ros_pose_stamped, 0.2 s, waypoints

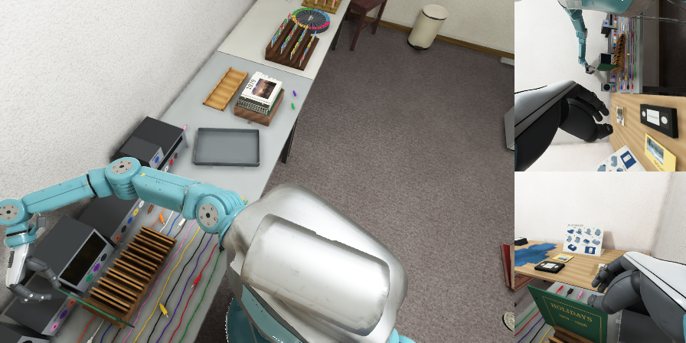R 464 -470 260, -15 67 -73, 94 33 10, 15, tips 15 31 124, 24 62 125, 7 62 126. L 468 293 301, 60 -33 -73, 25 94 -21, 15, tips 15 -32 125, 24 -62 125, 6 -62 126. Base. Camera 266 16 1110, -44 -34 -83, -67 74 5
right_pose: {position: {x: 0.4637, y: -0.4701, z: 0.2600}, orientation: {x: -0.524, y: -0.767, z: -0.251, w: 0.272}}
right_gripper: {position: 0.0154}
right_thumb: {thumb_x: 0.0153, thumb_y: 0.0314, thumb_z: 0.1244}
right_index: {index_x: 0.0237, index_y: 0.0616, index_z: 0.1251}
right_middle: {middle_x: 0.0065, middle_y: 0.0621, middle_z: 0.1256}
left_pose: {position: {x: 0.4679, y: 0.2930, z: 0.3009}, orientation: {x: 0.084, y: 0.926, z: -0.145, w: 0.337}}
left_gripper: {position: 0.0152}
left_thumb: {thumb_x: 0.0151, thumb_y: -0.0316, thumb_z: 0.1246}
left_index: {index_x: 0.0239, index_y: -0.0617, index_z: 0.1255}
left_middle: {middle_x: 0.0061, middle_y: -0.0621, middle_z: 0.1256}
base: {forward: 0.0000, left: 0.0000, turn_left: 0.000}

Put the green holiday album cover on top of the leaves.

right_pose: {position: {x: 0.4639, y: -0.4699, z: 0.2600}, orientation: {x: -0.524, y: -0.767, z: -0.251, w: 0.272}}
right_gripper: {position: 0.0155}
right_thumb: {thumb_x: 0.0154, thumb_y: 0.0321, thumb_z: 0.1238}
right_index: {index_x: 0.0237, index_y: 0.0618, index_z: 0.1252}
right_middle: {middle_x: 0.0065, middle_y: 0.0617, middle_z: 0.1258}
left_pose: {position: {x: 0.4681, y: 0.2931, z: 0.3007}, orientation: {x: 0.084, y: 0.926, z: -0.145, w: 0.337}}
left_thumb: {thumb_x: 0.0148, thumb_y: -0.0320, thumb_z: 0.1251}
left_index: {index_x: 0.0237, index_y: -0.0618, index_z: 0.1259}
left_middle: {middle_x: 0.0061, middle_y: -0.0622, middle_z: 0.1257}
base: {forward: 0.0001, left: 0.0001, turn_left: 0.000}
